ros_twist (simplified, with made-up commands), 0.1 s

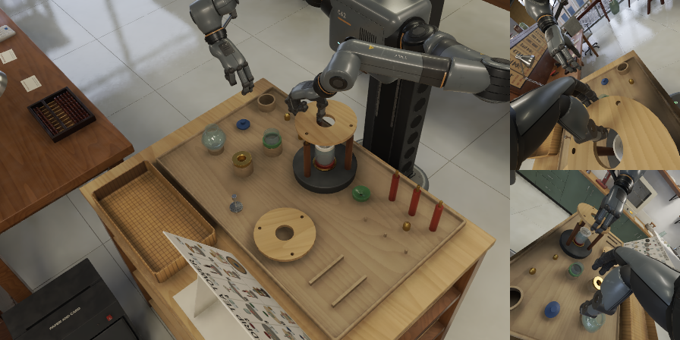R 521 -83 229, 0 -1 -100, -1 100 -1, 71, tips 16 3 123, 28 90 125, 6 90 124, -13 40 67. L 444 146 218, 0 -1 -100, -34 94 -1, 51, tips 16 -12 124, 27 -80 125, 6 -80 124, -13 -42 57. Base. Camera 1092 943 1173, -33 -57 -75, -81 58 -9

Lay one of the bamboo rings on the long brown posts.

right_twist: {linear: {x: 0.000, y: 0.000, z: 0.000}, angular: {x: 0.00, y: 0.00, z: 0.00}}
right_gripper: {position: 0.071}
right_thumb: {thumb_x: 0.000, thumb_y: 0.000, thumb_z: 0.000}
right_index: {index_x: 0.000, index_y: 0.000, index_z: 0.000}
right_middle: {middle_x: 0.000, middle_y: 0.000, middle_z: 0.000}
right_ring: {ring_x: 0.000, ring_y: 0.000, ring_z: 0.000}
left_twist: {linear: {x: -0.001, y: -0.003, z: -0.008}, angular: {x: 0.06, y: -0.06, z: 0.00}}
left_gripper: {position: 0.036}
left_thumb: {thumb_x: 0.000, thumb_y: 0.000, thumb_z: 0.000}
left_index: {index_x: 0.000, index_y: 0.000, index_z: 0.000}
left_middle: {middle_x: 0.000, middle_y: 0.000, middle_z: 0.000}
left_ring: {ring_x: 0.000, ring_y: 0.000, ring_z: 0.000}
cmd_vel: {linear: {x: 0.000, y: 0.000}, angular: {z: 0.00}}
